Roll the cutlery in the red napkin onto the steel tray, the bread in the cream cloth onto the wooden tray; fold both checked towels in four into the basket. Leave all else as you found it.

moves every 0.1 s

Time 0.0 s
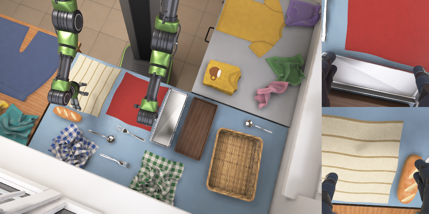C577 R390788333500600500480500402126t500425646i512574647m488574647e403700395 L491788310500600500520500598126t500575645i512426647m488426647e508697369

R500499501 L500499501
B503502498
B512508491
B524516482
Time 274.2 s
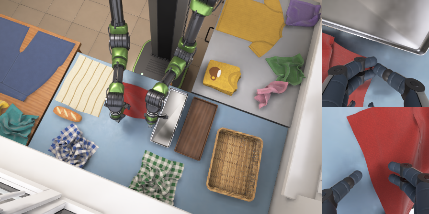C577 R450804313517596522545473585044t500469646i512530647m488530647e449756404 L491796300494600502485501401000t500505642i512494644m488495644e537767389

R475502521488497509500t500498500i500502500m500502500
R476503521488497509500
R477503520488497509500t500498500i500502500m500502500
R480503518490497508500
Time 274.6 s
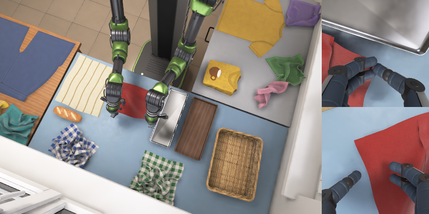C577 R442805319507599509544489589048t500467646i512532647m488532647e448764417 L491796300494600502485501401000t500505642i512494644m488495644e537767389

R484502514492498507500
R490501509
R495500505497499502500
hold
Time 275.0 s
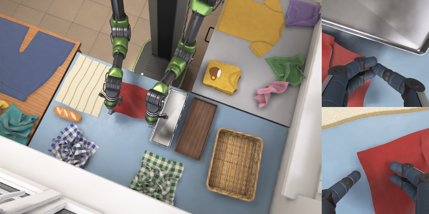C577 R437806323500600501542499591050t500466646i512533647m488533647e448767423 L491796300494600502485501401000t500505642i512494644m488495644e537767389

hold
hold
R499501501
R497503501500499500500
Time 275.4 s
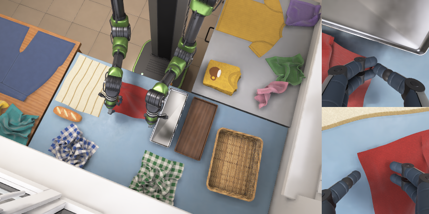C577 R437806323500600500542500591050t500466646i512533647m488533647e448767424 L491796300494600502485501401000t500505642i512494644m488495644e537767389

R495506501500498500500
R493508501500497500500
R492509501500496500500
R492510501500496500500
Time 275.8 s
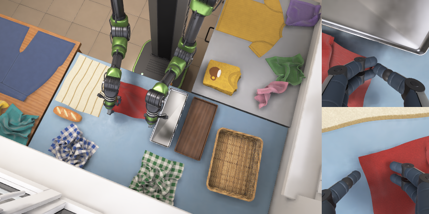C577 R435809323500600500539500592050t500466646i512533647m488533647e448767424 L491796300494600502485501401000t500505642i512494644m488495644e537767389

R493510501500496500500
R494510502500497500500
R496509501
R498508501
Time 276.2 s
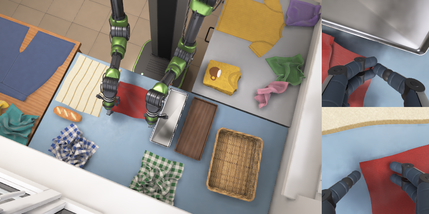C577 R433812323500600500536500593050t500466646i512533647m488533647e447767425 L491796300494600502485501401000t500505642i512494644m488495644e537767389

R500506501
R500504501
R500502501
R500501501
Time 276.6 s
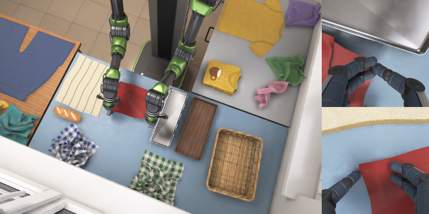C577 R433814323500600500536500593050t500466646i512533647m488533647e447767425 L491796300494600502485501401000t500505642i512494644m488495644e537767389

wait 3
R501500501
R501501501
R501502501
R500502501
R500503501
hold
hold
Rt500501500
hold
hold
Rt500504499i500497499m500497499
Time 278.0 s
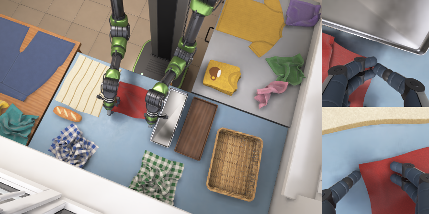C577 R433814323500600500536500593049t500466646i512533647m488533647e447767425 L491796300494600502485501401000t500505642i512494644m488495644e537767389

Rt500509498i500493499m500493499
Rt500515496i500489498m500489498
Ri500490499m500490499
Rt500508498i500492499m500492499
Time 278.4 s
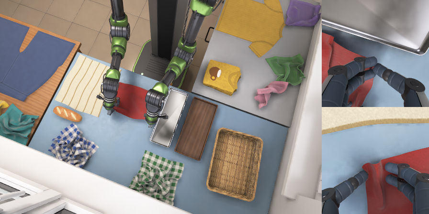C577 R433814323500600500536500593026t500480642i512523645m488523645e447767425 L491796300494600502485501401000t500505642i512494644m488495644e537767389

R501502502t500502501i500496500m500496500
Rt500499502i500498501
Rt500498502i500500501m500500501
R500503501t500498501
R500503501t500498501i500501501
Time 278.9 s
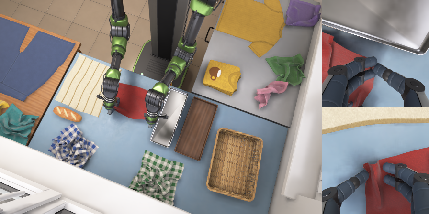C577 R433814323500600500536500593024t500480644i512521645m488521645e447767425 L491796300494600502485501401000t500505642i512494644m488495644e537767389

Rt500497501m500501501
Rt500495501i500504501m500504501
Rt500492502i500507502m500507502
Rt500491502
R500503502t500491502i500508502m500508502
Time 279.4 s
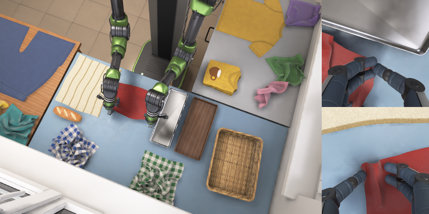C577 R433814323500600500536500593032t500475645i512524646m488524646e447767425 L491796300494600502485501401000t500505642i512494644m488495644e537767389

Rt500492501i500508501m500508501
Rt500493501i500507501
Ri500507502m500506501
R500503502t500499500i500503501m500502501
R501503503t500507499i500496500m500495500
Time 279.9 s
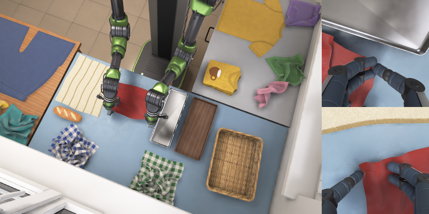C577 R433814323500600500536500593042t500470646i512528646m488529646e447767425 L491796300494600502485501401000t500505642i512494644m488495644e537767389

Rt500514496i500491498m500490498
Rt500518495i500488497m500487497
Rt500514495i500488497m500488497
R500502501t500506499i500494499m500494499
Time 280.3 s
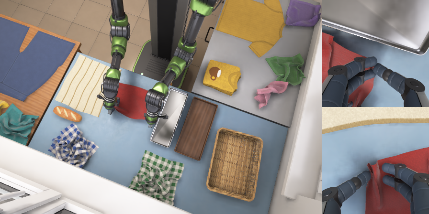C577 R433815324500600500536500593018t500484642i512519644m488519644e447767426 L491796300494600502485501401000t500505642i512494644m488495644e537767389

Rt500499502i500498501m500498501
R500502501t500496503i500501502m500501502
Rt500496503i500502502
Rt500497502i500502502m500502502
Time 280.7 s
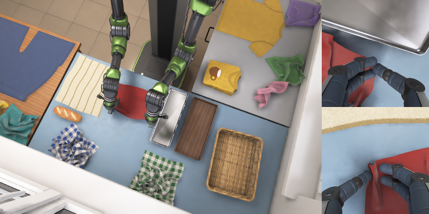C577 R433815324500600500536500593013t500485643i512515644m488515644e447767426 L491796300494600502485501401000t500505642i512494644m488495644e537767389

Rt500497502
hold
Rt500496502i500503502m500503502
R500504502t500494502i500505502m500505502
R500503502t500491502i500508502m500508502
Rt500490501m500508501
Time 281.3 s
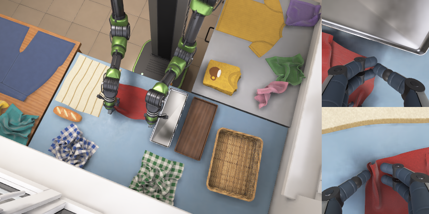C577 R433814324500600500536500593019t500482644i512518645m488518646e447767426 L491796300494600502485501401000t500505642i512494644m488495644e537767389

Rt500490501i500509501m500509501
Rt500492501i500508501m500508501
Rt500493502i500508502m500507502
R500503502i500507502m500507502
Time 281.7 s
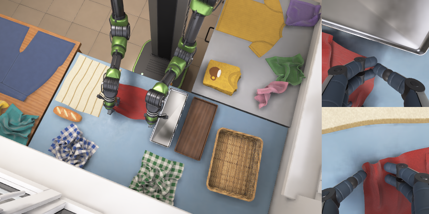C577 R433814324500600500536500593031t500475645i512523646m488523646e447767426 L491796300494600502485501401000t500505642i512494644m488495644e537767389

Rt500501500i500501501m500500501
Rt500509498i500494499m500494499
Rt500515495i500489497m500489497
R500503502t500515495i500488497m500487497
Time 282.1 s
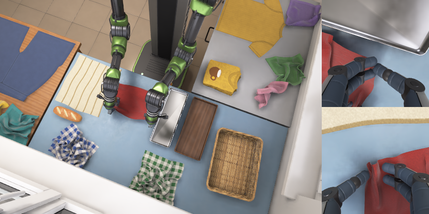C577 R433814324500600500536500593021t500481644i512520645m488520645e447767426 L491796300494600502485501401000t500505642i512494644m488495644e537767389

R500502502t500511496i500490498m500490498
R501501502t500504500i500495500m500495500
R501501502t500499502i500499501m500499501
R501502501t500496503i500502502m500502502
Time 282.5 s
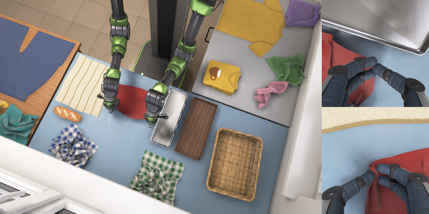C577 R433815324500600500536500593004t500490642i512511643m488511644e447768426 L491796300494600502485501401000t500505642i512494644m488495644e537767389

hold
R500503501t500496502i500503502m500503502
Ri500503502
Rt500496502m500503502
Rt500496502i500504502m500504502
Rt500494502i500506502m500506502
R501503502t500492502i500508502m500508502
Rt500491502i500508502m500508502
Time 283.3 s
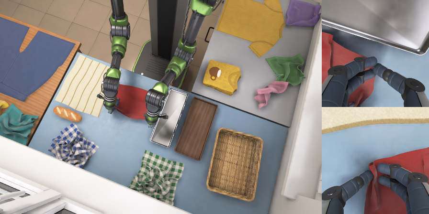C577 R433814324500600500536500593010t500486644i512513645m488513645e447768426 L491796300494600502485501401000t500505642i512494644m488495644e537767389

Rt500491502i500508502m500508502
Rt500492502i500508502m500508502
R500503502t500495502i500506502m500506502
Ri500504502m500503502
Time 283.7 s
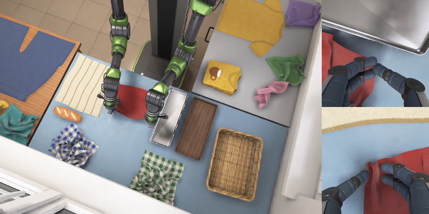C577 R434814324500600500536500593020t500481644i512518645m488517646e447768426 L491796300494600502485501401000t500505642i512494644m488495644e537767389

R500504502t500505499i500497500m500496500
Rt500511496i500492498m500491498
R500504502t500514495i500490497m500489497
R500503502t500509497i500493498m500493498
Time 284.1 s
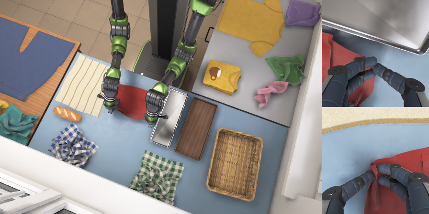C577 R434815324500600500536500593002t500491641i512511643m488510644e447768427 L491796300494600502485501401000t500505642i512494644m488495644e537767389

Ri500496500
Rt500499502i500500501m500500501
R500502502t500496503i500502502m500502502
Rt500496503
R500503501t500496502i500503502
Rm500503502
Rt500496502i500503502
hold
Rt500496502
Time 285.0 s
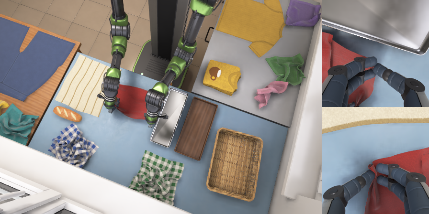C577 R434814324500600500536500593002t500490644i512510645m488509645e447768427 L491796300494600502485501401000t500505642i512494644m488495644e537767389

R500504502
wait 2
Rt500500501i500501501m500500501
Rt500505498i500497499m500496499
Rt500510495i500492497m500492497
Rt500511495i500491497m500491497
hold
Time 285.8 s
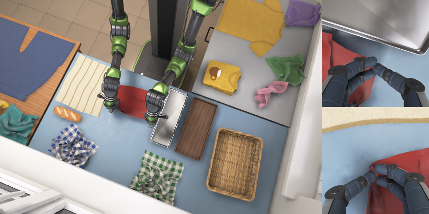C577 R434815325500600500536500593000t500493642i512507643m488506644e447768427 L491796300494600502485501401000t500505642i512494644m488495644e537767389

hold
hold
Rt500509496
hold
hold
Ri500493498
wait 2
R499501501 L500500501
R499498502 L500500502
R498494502 L501500504
R498490503 L501499506
R499485505499500501500m500493497 L503499508
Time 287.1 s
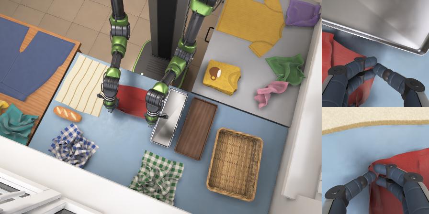C577 R433814325500600500536500593000t500493642i512506644m488506644e447768427 L491796301494600502485501401000t500505642i512494644m488495644e537767389

R500481508498501501500 L503498510499500500500
R500479511i500493497 L504497512498500499500
R500477514498502501500 L505496514497500499500
R501477516497503501500 L506496516497500499500
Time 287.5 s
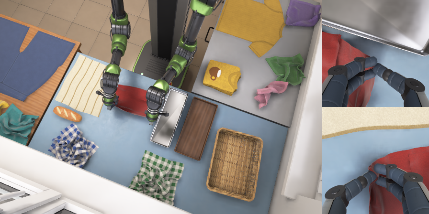C577 R433808328499600498537502593000t500493642i512506644m488506644e447769430 L492795304495600501485500401000t500505642i512494644m488495644e538768392

R502477518497503501500 L506495517496500499500
R504478521497503501500 L506493518496500498500
R505478522497503501500 L507492519496500498500
R504482521 L506492517497500498500
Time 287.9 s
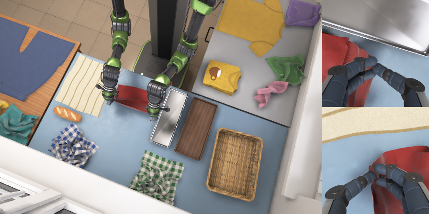C577 R434801333498600495540505592000t500493642i512506644m488506644e448770435 L494794309496600496485496401000t500505642i512494644m488495644e541770398

R504485517498502500500 L505493514
L503495509498500499500
R502495506
hold
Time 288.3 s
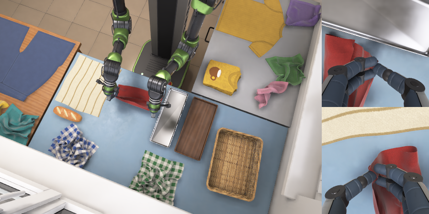C577 R435797337498600493541507591000t500493642i512506644m488506644e448771439 L495792313497600494485494401000t500505642i512494644m488495644e542771401

Lm500507498
R500499501
hold
L500499502t500492497i500506498
R501499505499500501500 L502498506499501501500
R503498509497500502500 L505498512497503501500i500507498m500507497
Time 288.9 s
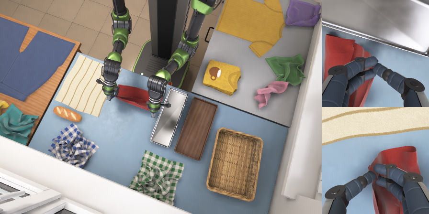C577 R435797338498600493541507591000t500493642i512506644m488506644e449771439 L496792313497600494485493401000t500505642i512494644m488495645e542771401

R505497516495499503500 L508497521495504502500t500491496
R507496521493498503500 L511496528492505502500i500508497
R508496525492497503500 L512496532491505502500m500508497
R508498525492497504500 L512498532491506502500
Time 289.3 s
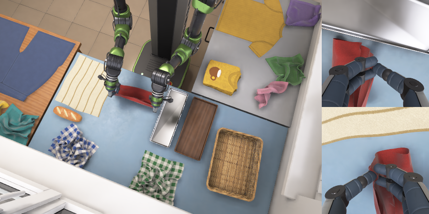C577 R437796343495599487540514591000t500493642i512506644m488506644e449772448 L498791320495599487480486403000t500504642i512495645m488495645e548772411

R508501524492498504500 L511501530491505502500
R507503522492498504500 L510504528492505502500m500508496
R507504522492498503500 L510505527492504502500
R507505522492498503500 L510506527492504502500
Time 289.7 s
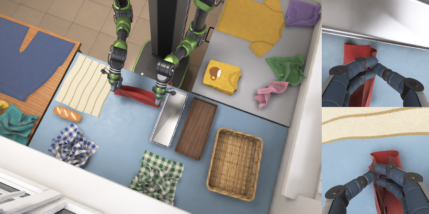C577 R439797350491597478537524590000t500493642i512506644m488506644e450773460 L501792328492597478475477406000t500505642i512495645m488495645e557773423

R508506522492498503500 L510508527492504502500
R508507521492499503500 L509510526491504502500t500490496
R508510521492499503500 L509513525491504502500
R507511520492499503500 L508515523491505502500
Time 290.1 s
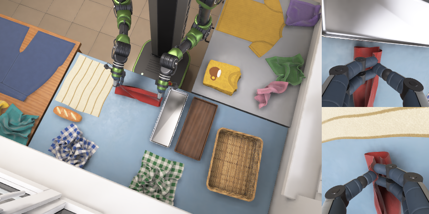C577 R441798355488595471535531588000t500493642i512506644m488506644e449772472 L504794335489595471473469409000t500504643i512495645m488495645e566770435

R507512520492499503500 L508517523492505502500i500509496m500509496
R507512520492500503500 L508518523492504502500t500490495
R507513519492500503500 L507518521492503502500
R507513517492500503500 L506517519492503502500
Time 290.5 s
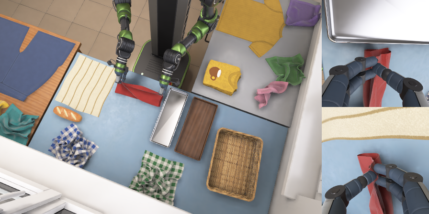C577 R443803362485591462533541585000t500493642i512506644m488506644e446769483 L507800343485591462469459414000t500504643i512494645m488495645e575766445

R506512515493500503500 L505516515493502502500
R505511513494500503500 L504515513493501502500
R504511512494500502500 L504514511494500502500
R504511511494500502500 L503514511494500502500
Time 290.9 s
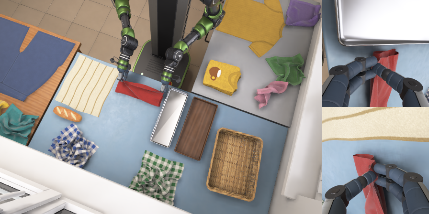C577 R445806366482588455531548582000t500493642i512506644m488506644e443767490 L508805347483588455469452418000t500504643i512494645m488495645e582762449

R503509509495500502500 L503512509495500502500
R503507508496500501500 L502510508496501501500
L501506505497501501500
hold
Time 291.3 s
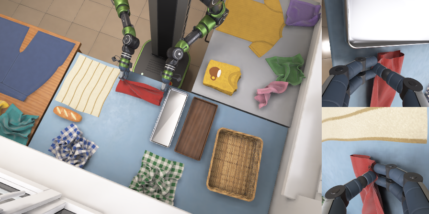C577 R446809368481585451531553579000t500493642i512506644m488506644e440765493 L509808349481585451469448421000t500504643i512494645m488495645e586761450

L500501501
hold
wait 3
R500501500 L501500499
hold
